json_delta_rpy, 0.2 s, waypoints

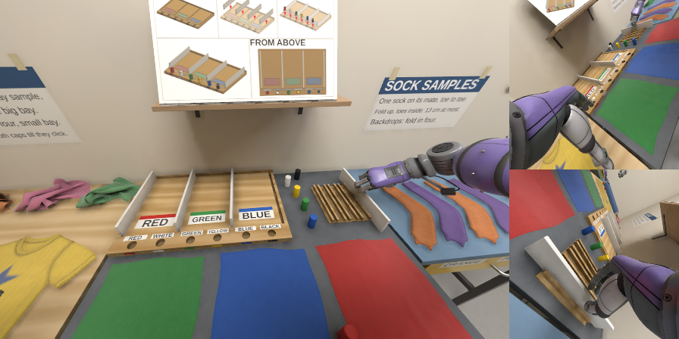R 390 -607 75, 46 -20 -86, 40 92 0, 21, tips 16 29 124, 23 65 126, 6 64 125, -10 40 66. L 400 300 202, 0 0 -100, -64 77 0, 96, tips 15 12 123, 21 -106 124, 4 -106 125, -13 -107 122. Base. Head -28 36. Camera 175 -41 491, 71 -38 -59, -47 -88 0

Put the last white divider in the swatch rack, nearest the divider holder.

{"right": {"position": {"x": 0.5, "y": -0.2, "z": -5.4}, "rotation": {"roll": 0.3, "pitch": 0.4, "yaw": 0.5}, "thumb": {"thumb_x": 0.1, "thumb_y": -0.7, "thumb_z": 0.0}, "ring": {"ring_x": 0.0, "ring_y": 0.1, "ring_z": -0.5}}, "left": {"position": {"x": -0.2, "y": -0.1, "z": -0.2}}}
